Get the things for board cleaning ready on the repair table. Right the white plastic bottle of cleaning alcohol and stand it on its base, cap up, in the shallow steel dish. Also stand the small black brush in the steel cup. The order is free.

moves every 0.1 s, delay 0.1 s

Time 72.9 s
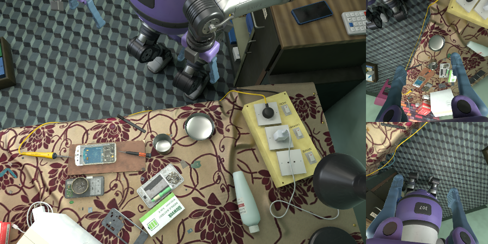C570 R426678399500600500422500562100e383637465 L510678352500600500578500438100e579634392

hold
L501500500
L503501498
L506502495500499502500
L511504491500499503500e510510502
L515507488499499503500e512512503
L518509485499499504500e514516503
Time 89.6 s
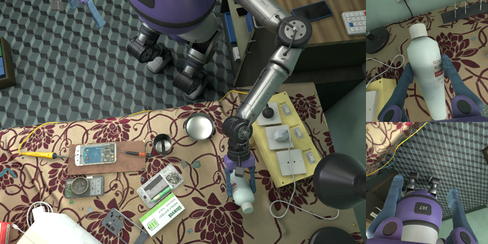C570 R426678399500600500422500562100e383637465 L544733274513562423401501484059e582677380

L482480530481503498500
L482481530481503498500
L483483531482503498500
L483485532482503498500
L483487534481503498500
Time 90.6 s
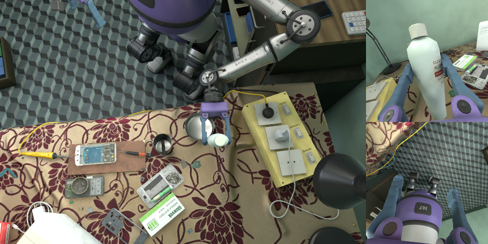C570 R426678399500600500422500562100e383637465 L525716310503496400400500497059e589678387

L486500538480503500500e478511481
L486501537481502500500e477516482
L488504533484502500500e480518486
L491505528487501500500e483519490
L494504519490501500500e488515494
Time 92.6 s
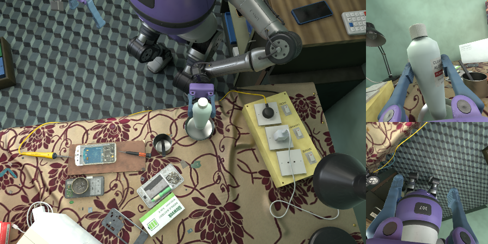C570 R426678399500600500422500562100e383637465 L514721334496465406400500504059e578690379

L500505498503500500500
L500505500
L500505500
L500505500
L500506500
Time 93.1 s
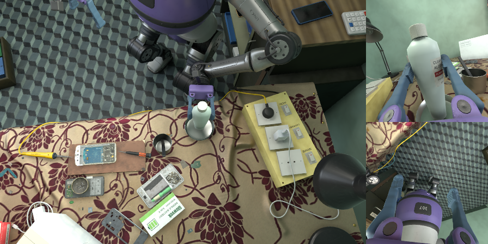C570 R426678399500600500422500562100e383637465 L514724333496469405400500504059e578690378

L500506500
L500500500
hold
hold
hold
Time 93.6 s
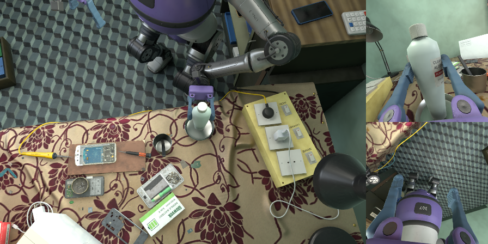C570 R426678399500600500422500562100e383637465 L514725333496469405400500504059e578691378

hold
hold
hold
L500500500500500499510
L500500500500500499504
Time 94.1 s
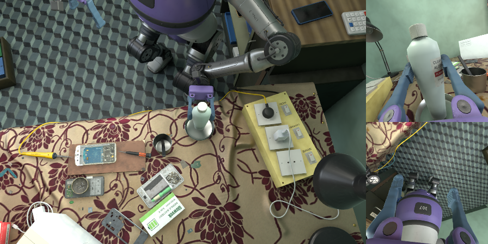C570 R426678399500600500422500562100e383637465 L514725333496469405400500504059e578691378

hold
hold
L500500500500500500519
hold
hold
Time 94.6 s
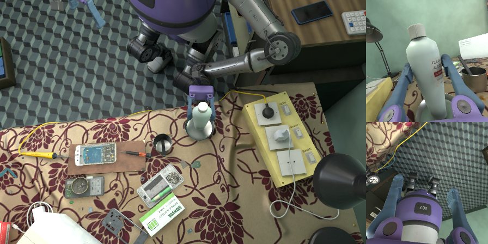C570 R426678399500600500422500562100e383637465 L514725333496469405400500504063e578691378

hold
hold
hold
L500500501500500500513
L500499503500502500500
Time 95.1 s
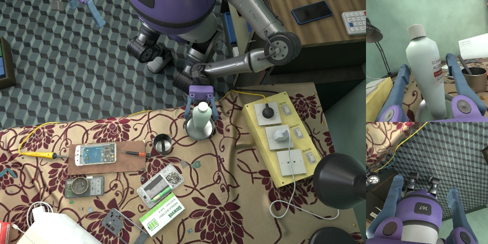C570 R426678399500600500422500562100e383637465 L514725333496469405400500504082e578691378

L500498506500504500505
L500495512500507500500
L499492517500510500500
L499490522500513500500
L499490525500516500500
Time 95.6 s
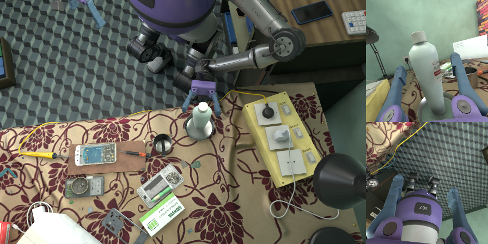C570 R426678399500600500422500562100e383637465 L514723338486469406401500514100e582688381

L500490525500516500500
L500491523500514500500
L499493516500510500500
L499496509500506500500
L500498504499503500500
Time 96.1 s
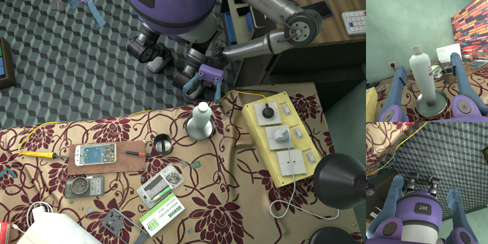C570 R426678399500600500422500562100e383637465 L513718351463470412408500539100e592679390

hold
hold
L500500500500500500500
hold
hold
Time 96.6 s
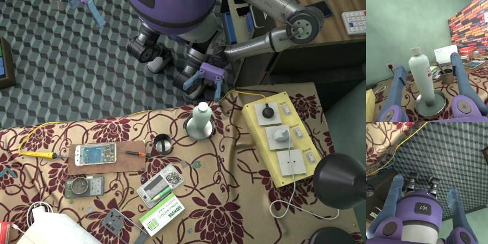C570 R426678399500600500422500562100e383637465 L513717352461469413409500541100e592679391

hold
hold
hold
hold
hold
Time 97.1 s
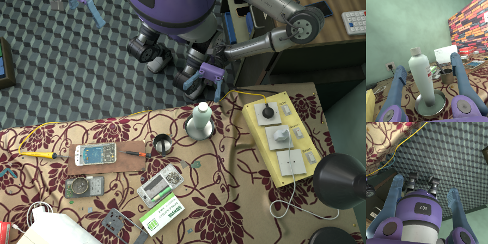C570 R426678399500600500422500562100e383637465 L513717352461469413409500541100e592679391

done
